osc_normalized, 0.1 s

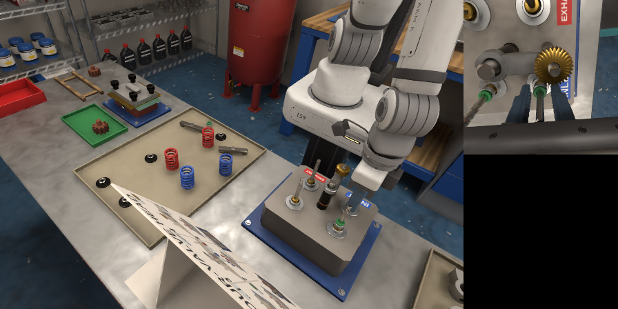R 377 201 116, 0 1 -100, -100 1 0, 27. Base. Camera 841 207 570, -59 -44 -68, -64 77 6

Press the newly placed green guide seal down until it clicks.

[0.001, -0.005, 0.020, 0.000, 0.000, 0.000, 0.52, 0.000, 0.000, 0.000]
